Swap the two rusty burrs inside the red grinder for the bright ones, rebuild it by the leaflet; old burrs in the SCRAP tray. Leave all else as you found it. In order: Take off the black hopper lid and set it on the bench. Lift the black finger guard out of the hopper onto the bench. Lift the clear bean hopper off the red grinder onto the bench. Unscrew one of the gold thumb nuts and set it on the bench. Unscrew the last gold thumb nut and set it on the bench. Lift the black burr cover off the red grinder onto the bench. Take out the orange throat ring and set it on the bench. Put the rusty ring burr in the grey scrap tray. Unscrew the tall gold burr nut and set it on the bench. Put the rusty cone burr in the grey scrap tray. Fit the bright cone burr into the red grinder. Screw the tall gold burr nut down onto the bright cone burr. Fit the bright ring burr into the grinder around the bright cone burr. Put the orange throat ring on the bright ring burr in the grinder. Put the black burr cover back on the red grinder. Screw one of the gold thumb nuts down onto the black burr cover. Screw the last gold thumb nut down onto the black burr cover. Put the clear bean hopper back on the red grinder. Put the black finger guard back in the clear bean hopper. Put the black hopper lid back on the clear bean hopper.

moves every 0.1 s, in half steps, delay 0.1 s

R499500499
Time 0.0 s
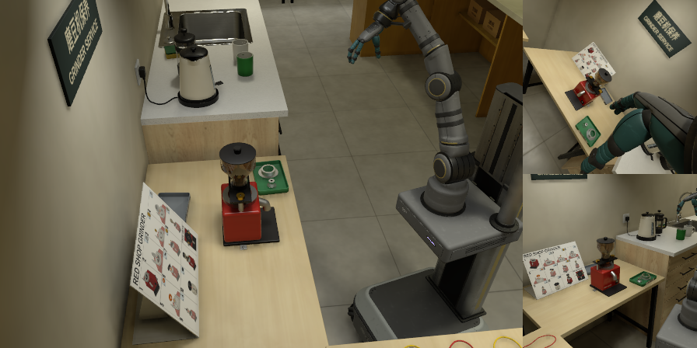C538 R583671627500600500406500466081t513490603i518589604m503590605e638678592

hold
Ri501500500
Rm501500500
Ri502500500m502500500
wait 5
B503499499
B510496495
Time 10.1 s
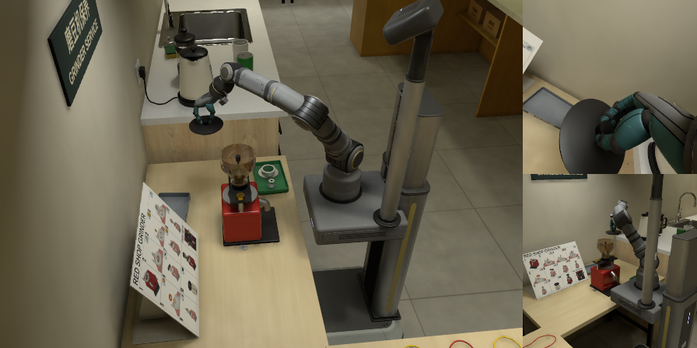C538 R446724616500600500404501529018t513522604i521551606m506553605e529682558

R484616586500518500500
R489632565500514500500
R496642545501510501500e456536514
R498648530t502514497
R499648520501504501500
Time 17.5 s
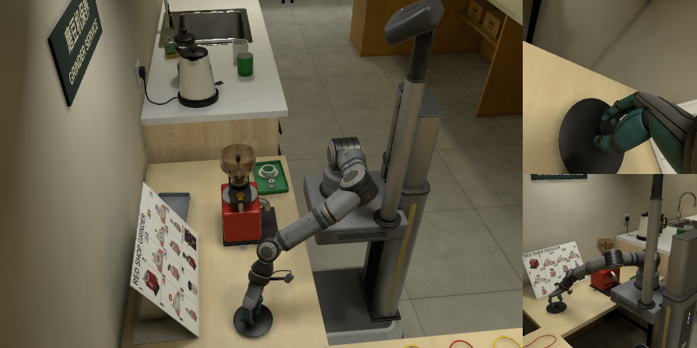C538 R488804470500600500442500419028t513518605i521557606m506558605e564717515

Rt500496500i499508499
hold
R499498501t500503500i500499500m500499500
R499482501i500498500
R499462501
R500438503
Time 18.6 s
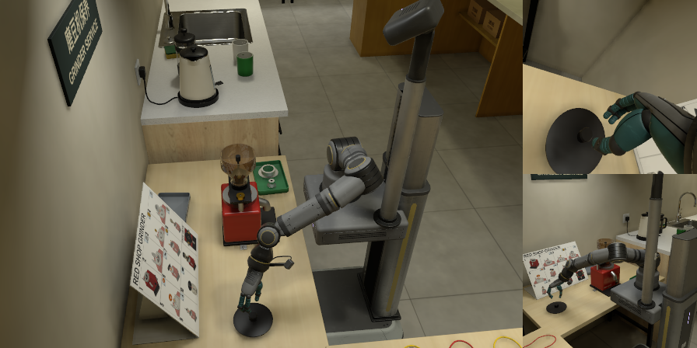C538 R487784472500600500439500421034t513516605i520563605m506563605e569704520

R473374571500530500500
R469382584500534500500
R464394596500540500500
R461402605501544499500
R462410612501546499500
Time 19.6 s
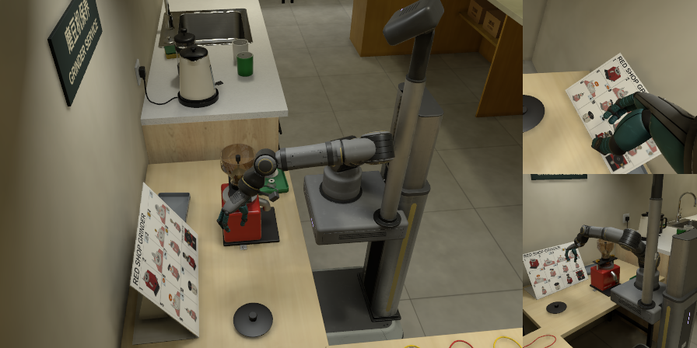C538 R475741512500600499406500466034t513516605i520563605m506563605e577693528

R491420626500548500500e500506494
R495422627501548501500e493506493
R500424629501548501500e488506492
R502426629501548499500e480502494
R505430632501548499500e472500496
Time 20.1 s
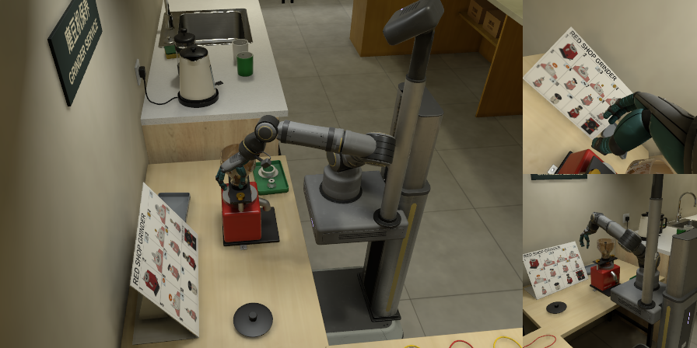C538 R474725537499600499400499500034t513516605i520563605m506563605e576693527

R508434632501548499500e465496497
R509452633501550499500e462498497
R508472629500548500500e461498496
R506502604500538500500
R503524568501524501500
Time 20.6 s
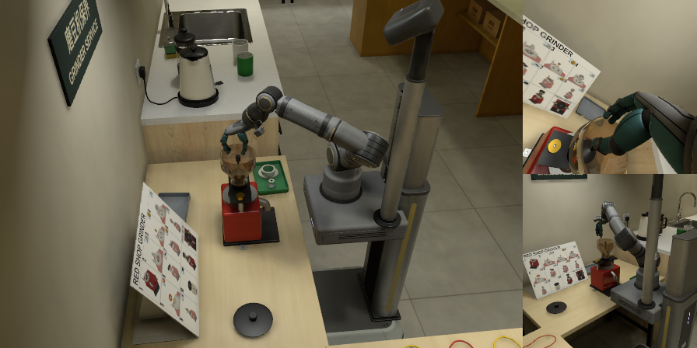C538 R476715564500600499406500534034t513516605i520563605m506563605e569693527

R502530534503512500500
hold
hold
hold
hold
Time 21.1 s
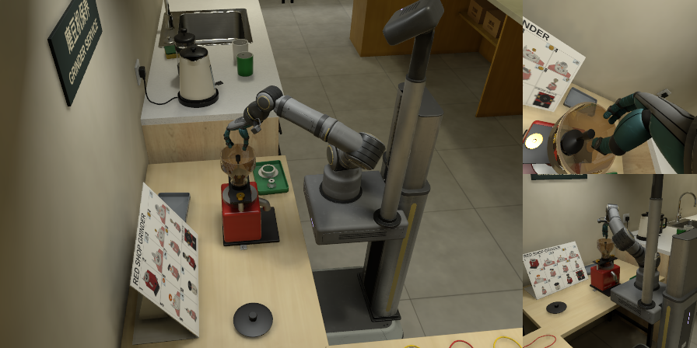C538 R477719570500600500409500541034t513516605i520563605m506563605e568693526

hold
hold
R497500500
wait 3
R499524501t499502500i500498500m500498500
R500548503497502500500t500504499
R500566503t500508498i500496499m499496499e507514490
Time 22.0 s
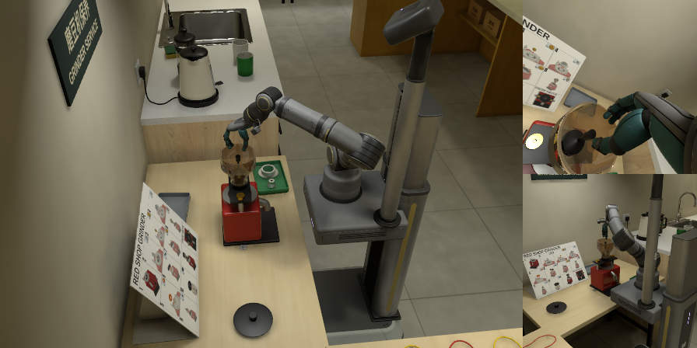C538 R477722570500600500409500541031t513518605i520561605m506562605e569694526

R500564503t500502500i500499500m500499500
R499544501t500498500
hold
hold
hold
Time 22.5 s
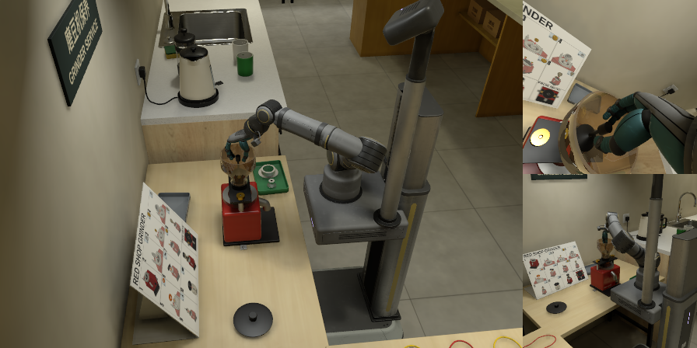C538 R477730570500600499409500542030t513518604i520560605m506560605e569696525

hold
Rt500504501i500495500m500495500
hold
Rt500504500i500494500m500495500
Rt500505500i500494500m500495500
Rt500505500i500494500m500495500
Ri500494500m500494500
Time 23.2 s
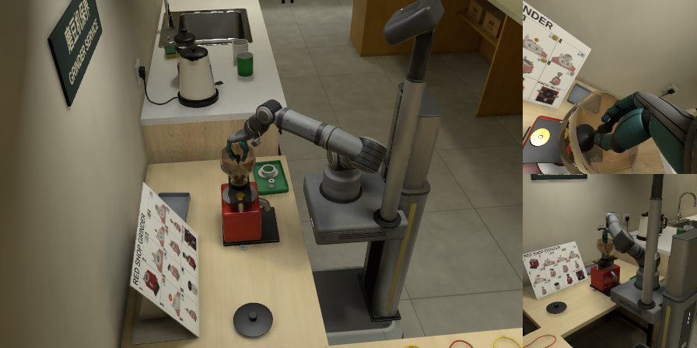C538 R477730570500600499409500542017t513524605i520553606m506554605e569696525

Rt500505500i500494500m500494500
Rt499502500i500494500m500494500
Rt500503499i500498499m500498499
Rt500508498i499497499m499497498
Rt501512496i499497498m499496497
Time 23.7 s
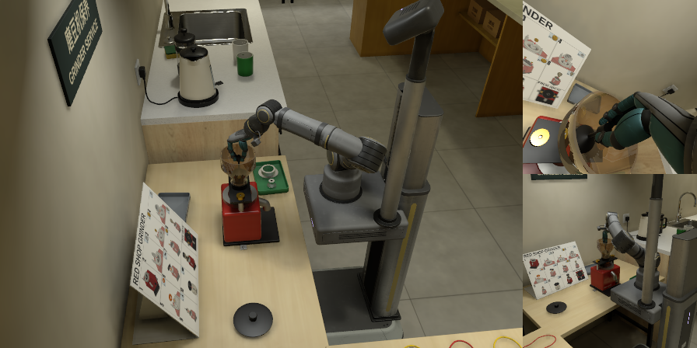C538 R477730570500600499409500542011t513525605i520547606m506549606e569696525

Rt501513496i499495498m499495497
R499492501
R499476501i499494498m500493498
R497456503t500510497m500494498
R498438504t500508498i499495498m500495498
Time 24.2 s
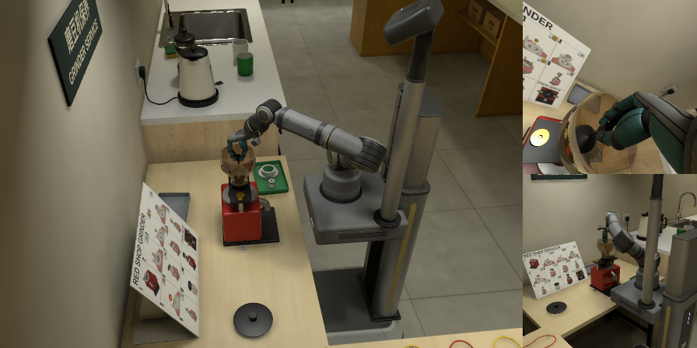C538 R477728570500600500409500542009t513527604i521547606m505549606e569695525

R498422504e486488508
R500408503
R499398501i499496499
R499388501
R499382501e472468529
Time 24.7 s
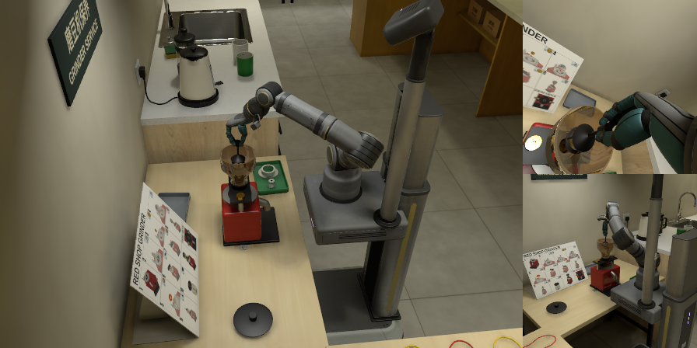C538 R477711570500600499409500542009t513527605i521547605m505549605e566691528

R500374503t501511497e468464533
R496374496t501512497i498495498m500495498e462464538
R488378484500498500500t501513496i498494498m500494497e459460544
R473414462500496500500
R458472438500494500500
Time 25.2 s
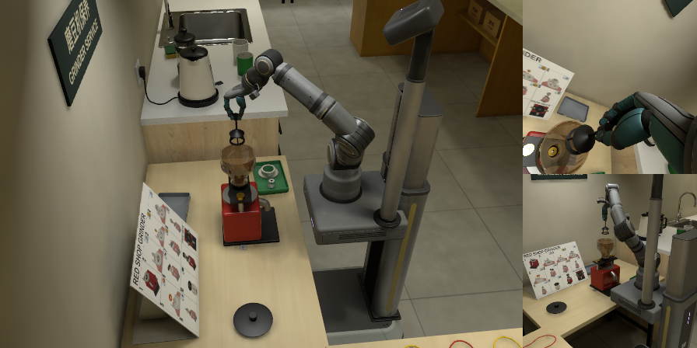C538 R476686568500600500409500542009t513527605i520547606m506549605e558683536

R448530420500492500500
R444568413500492500500
R445584415500492500500e491536464
R445588417500492500500e490540463
R446590419499492501500e487540466
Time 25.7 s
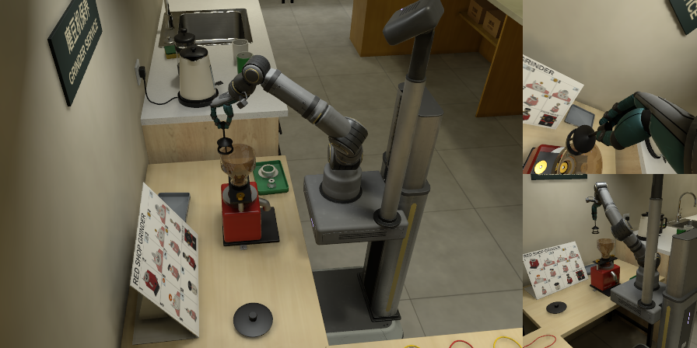C538 R466693552500600500407500537009t513527605i520547606m506549605e556688531

R446590419499492501500
R450596423499492501500
R456602432
R464612446500496500500
R475620461500496500500e501546469
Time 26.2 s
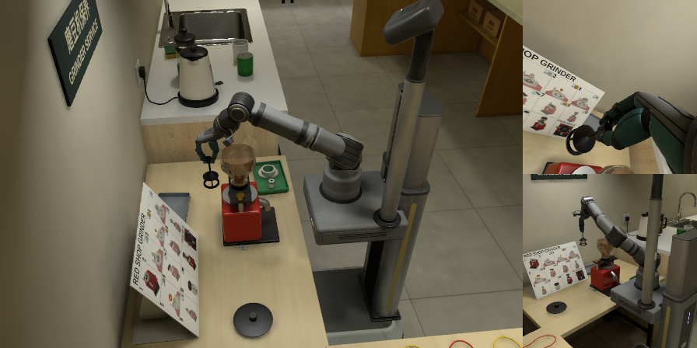C538 R455713536500600500405500532009t513527605i520547606m506549605e553696525

R484626477
R492630488
R496630498
R499632501
R500632503e508542479
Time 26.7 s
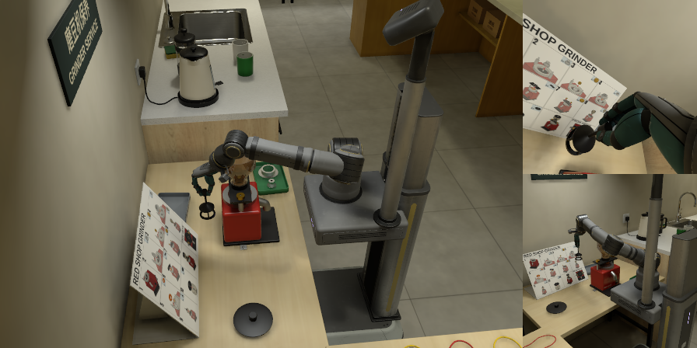C538 R453739532500600500405500531009t513527605i520547606m506549605e556705520

R500632503e505532485
R500632503e499522490
R500632503e492518494
R500630503e486516497
R500624503e479516498
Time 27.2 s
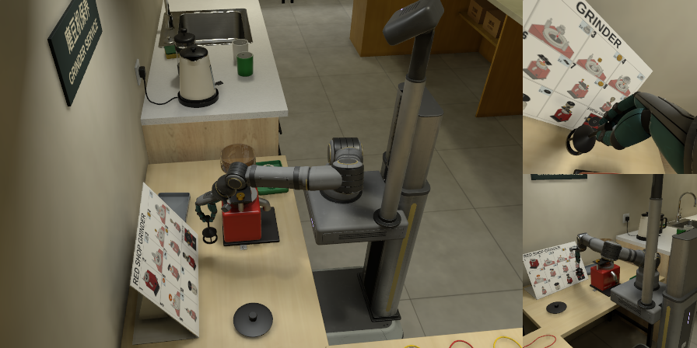C538 R453767532500600500405500531009t513527605i520547606m506549605e555710518

R500608503
R500586503
R500558500
R500532500
hold
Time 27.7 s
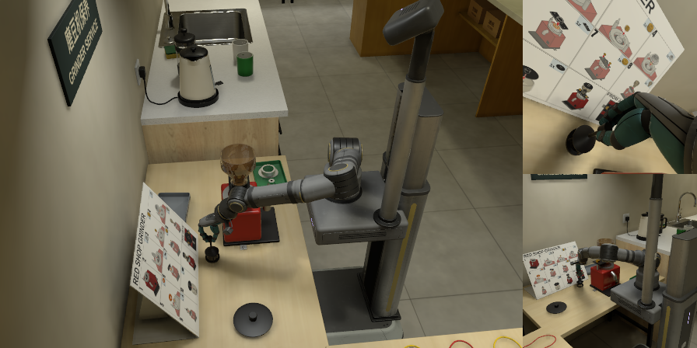C538 R453786532500600500405500531009t513527605i520547606m506549605e552714517

hold
hold
R499500501t501506499i499497499m500497499
Rt501500500i500500501m500499500
R499498501t500499500i500501500m500501500
Rt500499500i500502500m500502500
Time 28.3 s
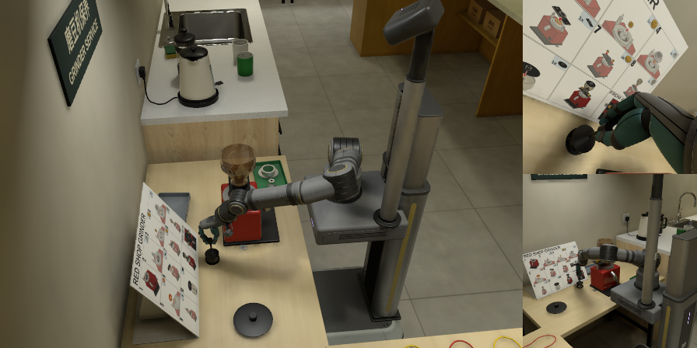C538 R453787532500600500405500531011t513526605i520548607m506549606e552714517

Rt500499499i500502499m500503499
Rt500498500i500503500m500503500
Rt500492500i500511500m500508500
Rt500490500i500513500m500511500
Rt500493500
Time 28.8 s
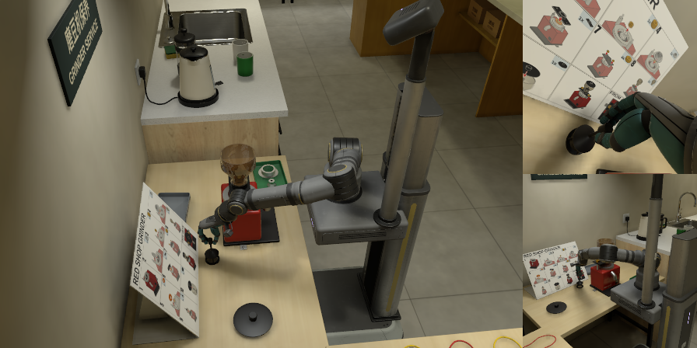C538 R453787532500600500405500531023t513521605i520555606m506556605e552714517

R500500503
hold
hold
R500498503
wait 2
R501480501t500505499i500495499m499495500
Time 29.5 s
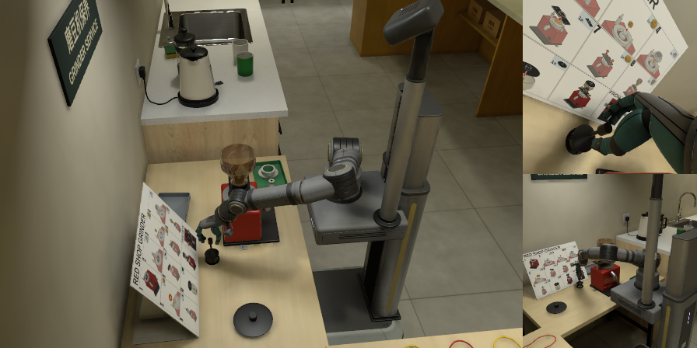C538 R453787532500600500405500531035t513516605i520563606m506563605e552714517

R501458501
R501434501t500502500i500498500m500498500
R500416503t500504500i500499500
R498394504t500501500i500499500m500499500
R500374503t500502500
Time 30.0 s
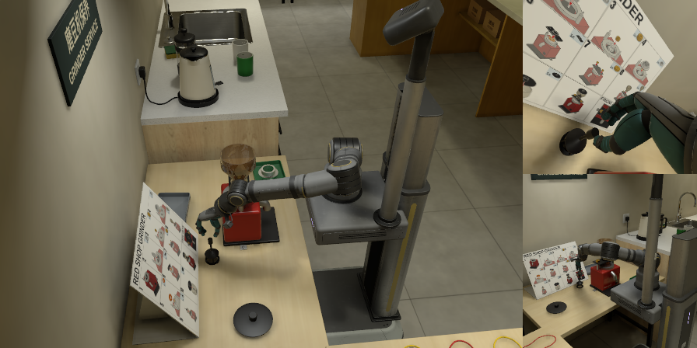C538 R453774532500600500405500531026t513521604i520558605m505560605e555709518

R500358506499502501500t500505499i499497499m500496499
R501354507499504501500t500501500i499500500m500499500e516466515
R504352513500508503500t500499500i500500501
R508354517501510504500
R517360530505518509500
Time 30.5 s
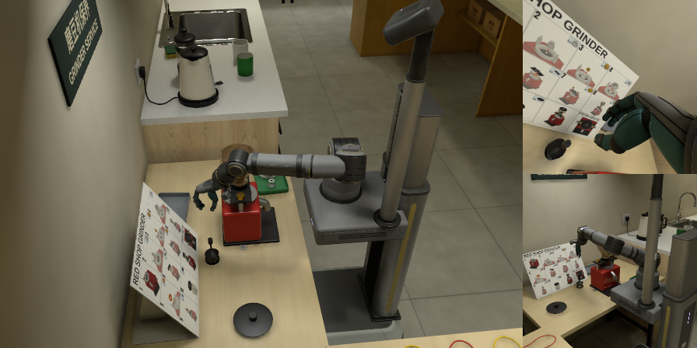C538 R453744533498600500406498534024t513522604i520558606m505557605e558701521

R529370546507528513500
R553388563509542519500e543518487
R575406572512550522500e556538478
R596426574515554522500e572546477
R609440573518554522500e582536489
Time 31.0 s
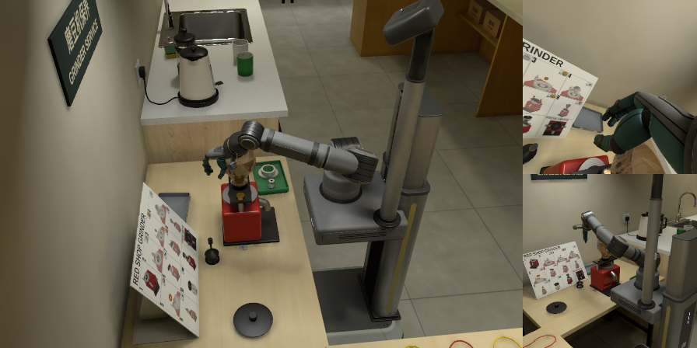C538 R464721545487599508420484557024t513521604i520557606m505557605e567704519

R613456572518552519500e588526500
R607474568519550518500e585518509
R583500554517538512500e570514511
R552520536512526508500e552512509
R525526521e531506507
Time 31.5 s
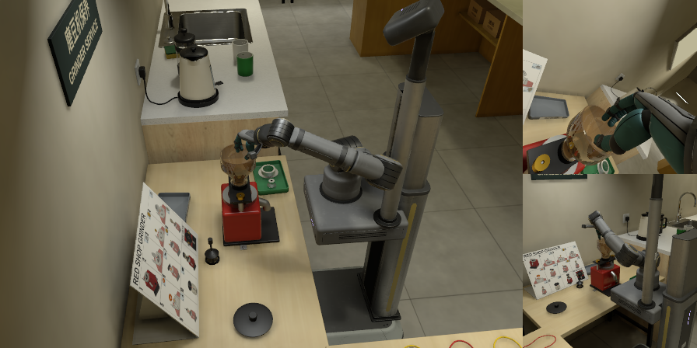C538 R484717558480595524443469576024t513521604i520557606m505557605e583708521

R510518510503506500500
hold
hold
hold
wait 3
R496500501
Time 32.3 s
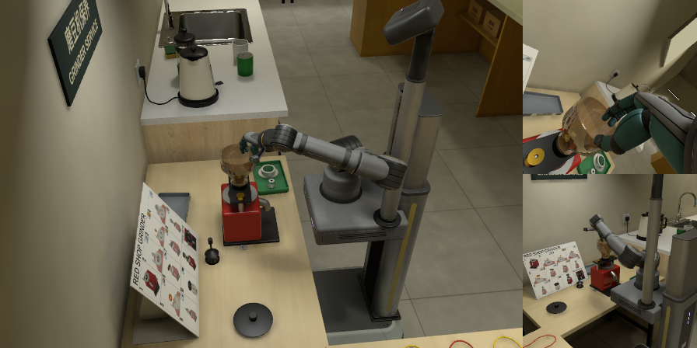C538 R486719559481595526446467577024t513521604i520557606m505557605e585708521

hold
hold
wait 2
R499516501
R499532501e503522492
R499550501e503534489
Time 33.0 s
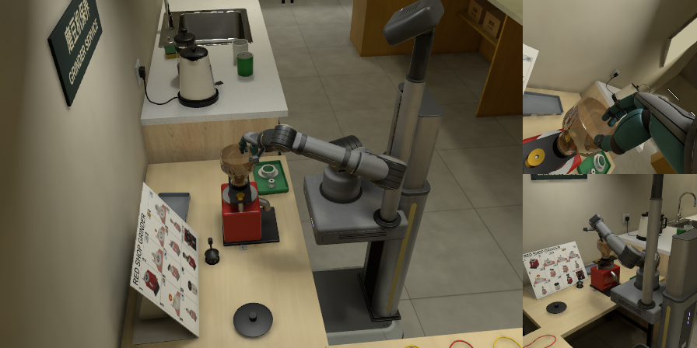C538 R485720558481595526445467577024t513521604i520557606m505557605e585709521

R499556501e502546485
R499556501e501546486
R499546501501500499500e500538489
R497530503e499524493
hold
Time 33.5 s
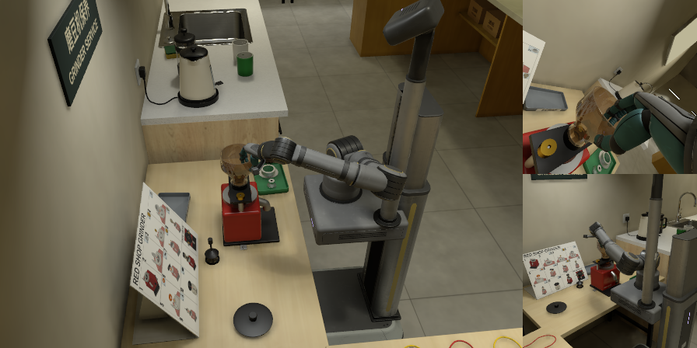C538 R485731558481594527445467577024t513521604i520557606m505557605e585718518

hold
hold
hold
Rt500504500i500493499m500495500
hold
Ri500494499m500495500
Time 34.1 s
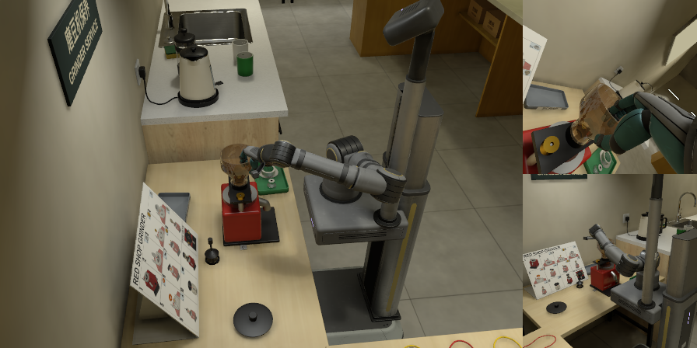C538 R485732558481594527445467577017t513524604i520553605m505554605e585718518

Rt500503500i500495500m500495500
Rt500503500m500495500
Rt499503500i500496500m500495500
Rt499504500i500495500m500495500
Rt500504500i500495500m500495500
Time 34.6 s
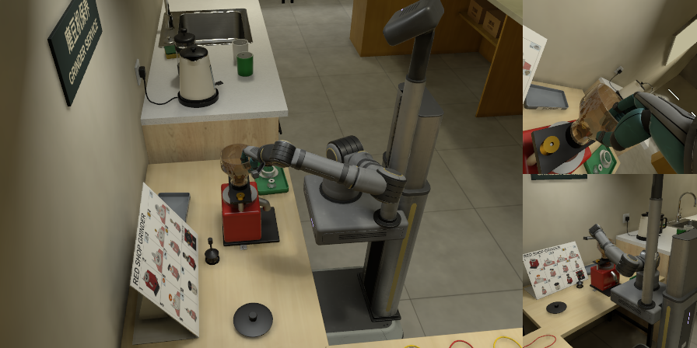C538 R485732558481594527445467577007t513528604i520546605m505547605e585718518

Rt500504500i500495500m500495500
Rt500504500
R499494501
R499486501t502517493i497491496m499492495e501486504
R499474501t505533481i494483491m498484489e500478506
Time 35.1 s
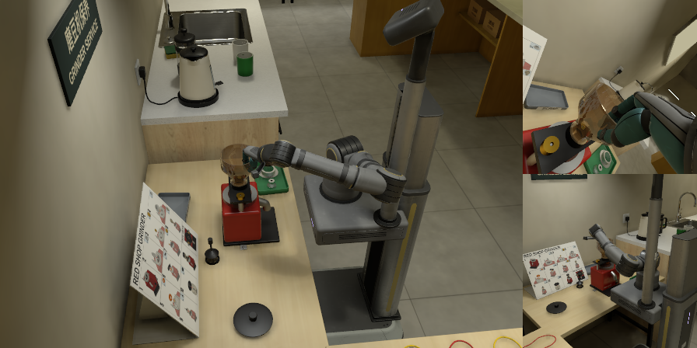C538 R485731558481594527445467577000t512531605i520542605m505543605e585717518

R499464501t508542468i493478486m497479484e500470508
R499452501t508540470e498466510
R497440497t508540471i493479487m497478484e497456514
R491434481500494500500t508539471e495450518
R480434453500488500500i493478487e492452518
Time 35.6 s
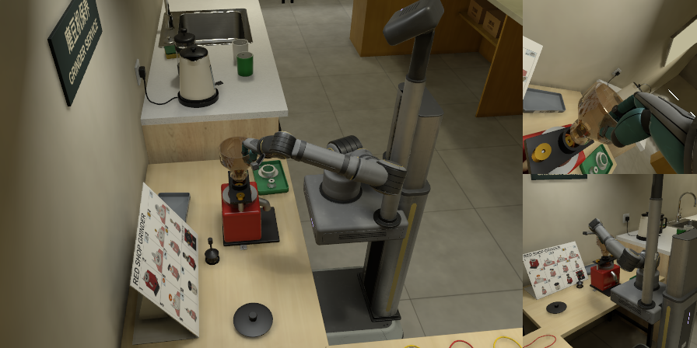C538 R485721557481595527445467577000t512534603i520541605m506543605e585709520

R472456425500482500500
R464490405500478500500
R461528397500474500500
R461552397499474501500
R465564398499474501500
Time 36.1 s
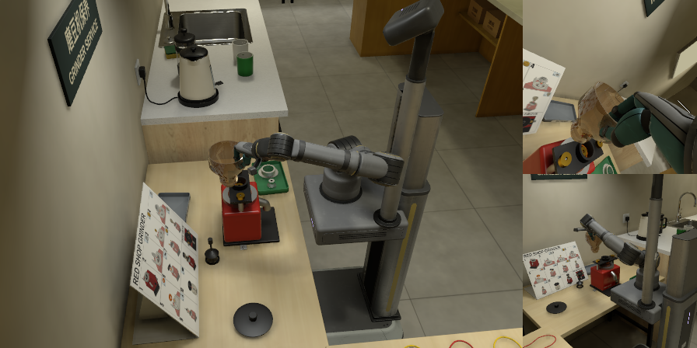C538 R478720539478595524434467567000t512534603i520541605m505543605e583706521

R471570401499474501500e499506496
R477574402500474500500e502508496
R485578402500472500500
R494580405500474500500t509539471m497477483e504514496
R502582405499474501500e509514497
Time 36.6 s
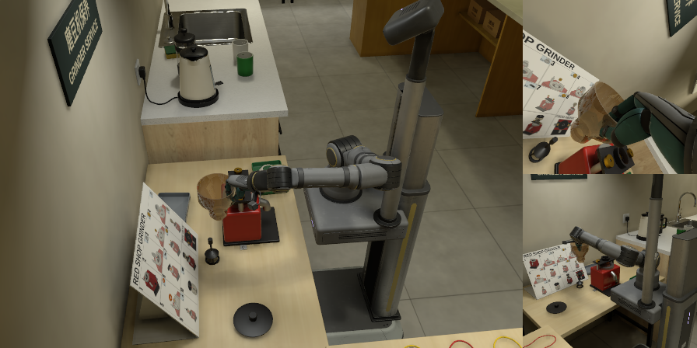C538 R474735518473594520423467554000t512534603i520541605m505543605e582709520

R509586410497474500500e510512499
R516590414497474500500e511508500
R520598424500478500500e511516498
R518604434500480500500e504516496
R515610448500484500500e500526492
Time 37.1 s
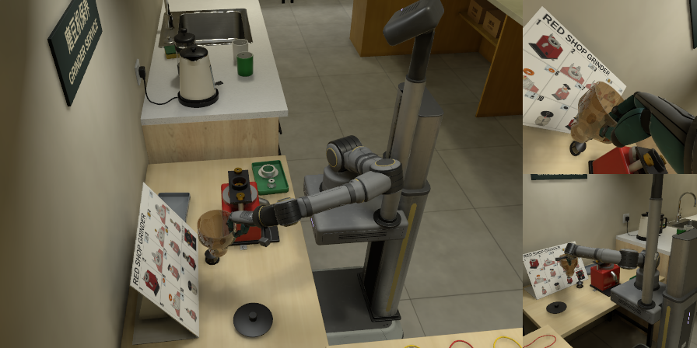C538 R476755500470594515415467541000t512534603i520541605m505543605e584712519

R510614461499488499500e493524490
R507604475497492500500e490522490
R505588487e489518491
R502560496e492512494
R500532500e494506497
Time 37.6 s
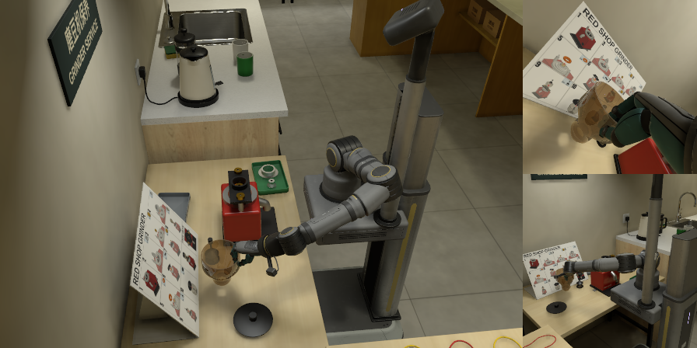C538 R478775494470595512413467536000t512534603i520541605m505542605e583716517

hold
R500500503500500500500
R500498503
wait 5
R499496501
hold
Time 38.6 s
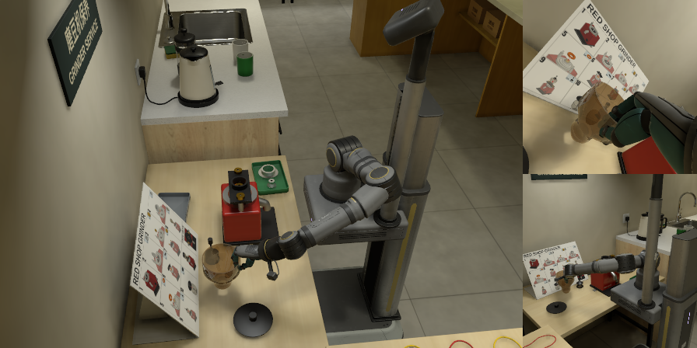C538 R478777495470595512412467536000t512534603i520541605m505542605e582716517

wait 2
Ri493479487m497477482
R500502503
R497512506497500497500
R497526508495500494500
R495534510
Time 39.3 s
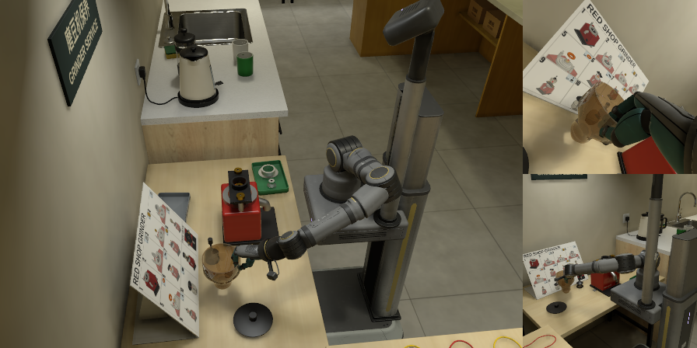C538 R478777495470595512412468536000t512534603i520541605m505542605e582716517

R498534507494500497500
R498524504
hold
hold
hold
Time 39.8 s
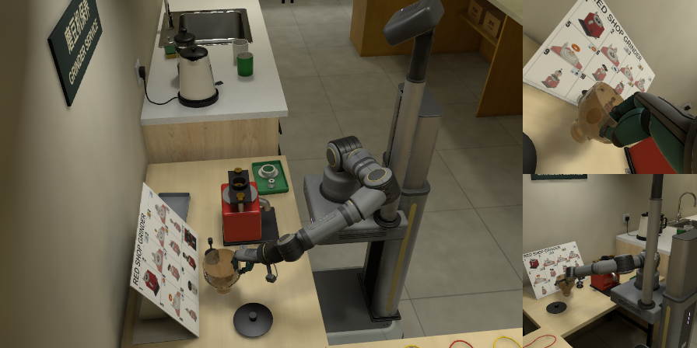C538 R478783496472596509412471537000t512534603i520541605m505542605e581718517

Rt504523489i497489495m498487492
R499498501t500499500i500499500m500499500
Ri501500500m500501500
Rt500499500i503500500m500502500
Rt500500499i501502499m500503499
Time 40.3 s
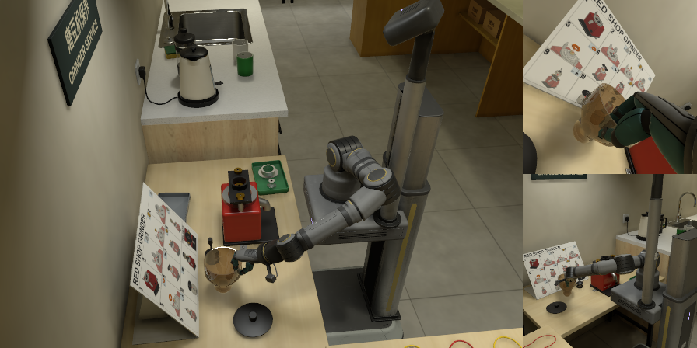C538 R478783496472596509412471537000t512530604i519542605m506543605e581718517

Rt500499499i501506501m500503500
Rt501493500i501513500m500510500
Rt501488501i501515500m499513500
Rt501492501i500511499m500510500
Ri500505500
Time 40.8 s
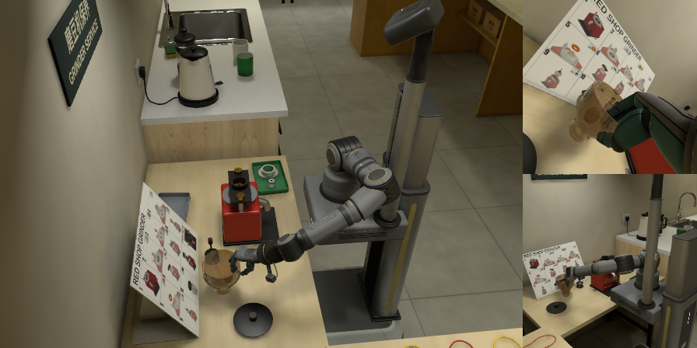C538 R478783496472596509412471537020t512523604i520554605m505555605e581718517

Rm500501500
R499494501t500497500i500503500m500503500
R499480501t500492500i500509500m500508500
R499464501t500492500m500508500
R500446503
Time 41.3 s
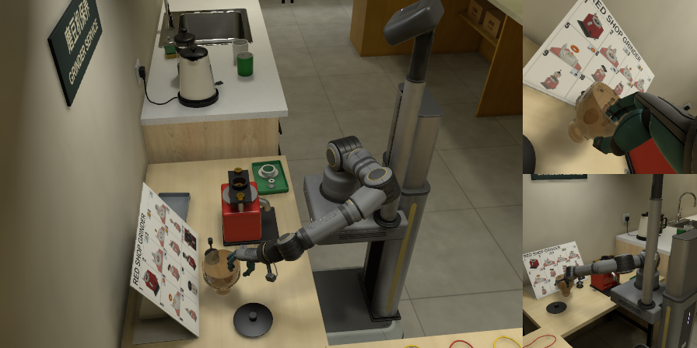C538 R478780496472596509412471537037t513515604i520564605m506564605e581716517

R500432503
R498414504501504499500
R498402513500514497500
R496392531499542496500
R497396552496570493500
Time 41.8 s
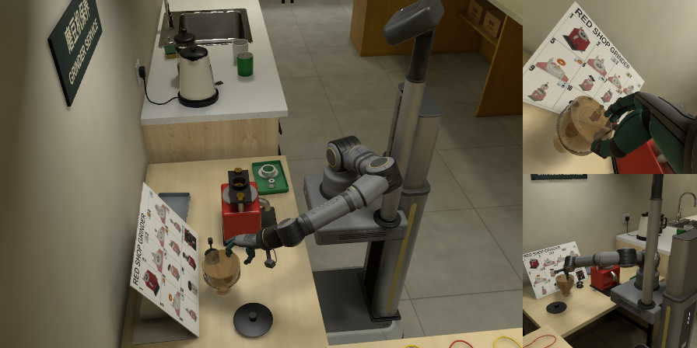C538 R478763497474596511414472543042t513512604i520566605m506566605e581708520

R495418571495594491500
R496442581492606491500
R495464586492614491500
R497478588490616493500e388508495
R497484588489618494500
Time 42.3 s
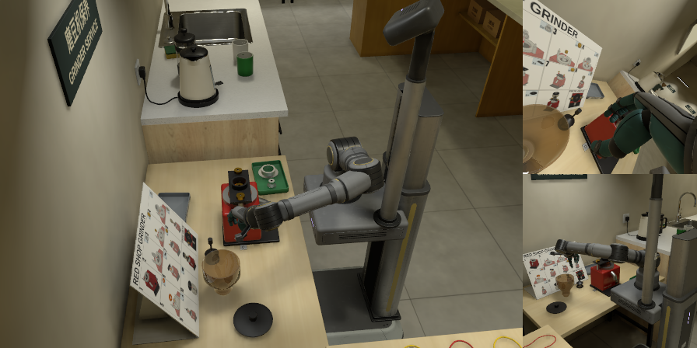C538 R478751513491598518464480591042t513512604i520566605m506566605e564709517

R498486589489616497500
R497486590487616498500e391490527
R498486589487616501500e400482536
R498486592487616501500e404452559
R498486592490616504500e409418590
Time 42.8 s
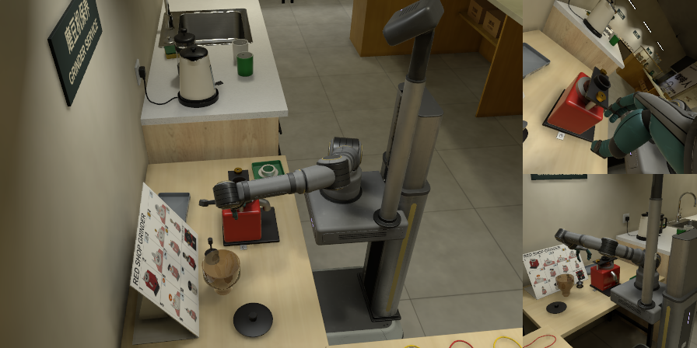C538 R478748530504599511543489590042t513512604i520566605m506566605e543706523

R500484591490614507500e419398616
R502484588491612508500e438408615
R504486584493608510500e461440588
R503494577495600510500
R502506561497582508500
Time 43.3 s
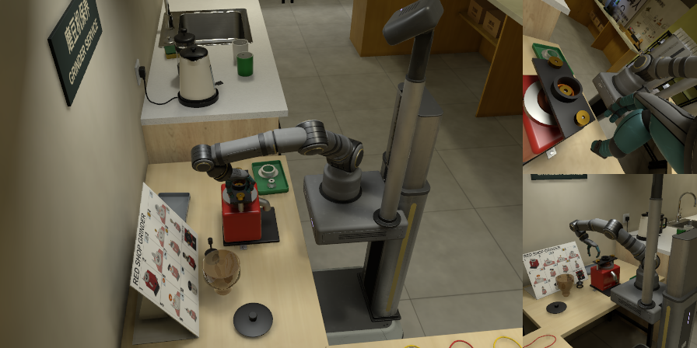C538 R479746548503600501594497533042t513512604i520566605m506566605e531690542

R500512544498558507500
R502512526500532503500
R500506511
R500502506500504500500
hold
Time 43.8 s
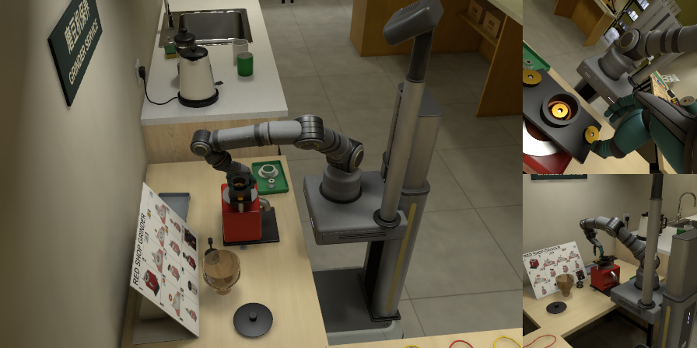C538 R479747553500600500600500507042t513512604i520566605m506566605e530690544

hold
R499518501t500502500i500499500m500499500
R497536500t500506500i500495500m500495500
R497550500t500505500
R497548500t500505500i500495500m500495500
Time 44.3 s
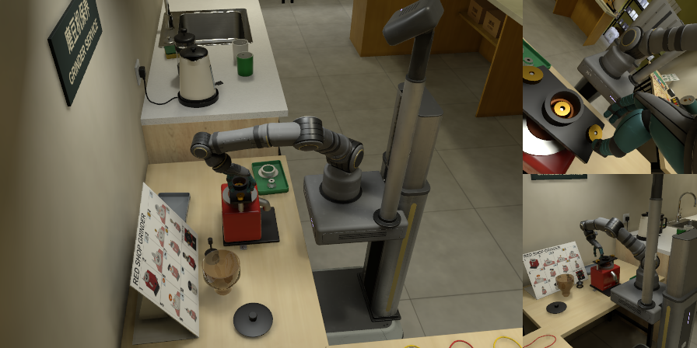C538 R478752553500600500600500507034t513516604i520563605m506563605e529691543

R499534501t500504500i500495500m500495500
Ri500495500m500495500
Rt500503500i500495500m500495500
Rt500504500i500495500m500495500
Rt500500499i500499500m500499500
Rt501508498i499496499m500496498
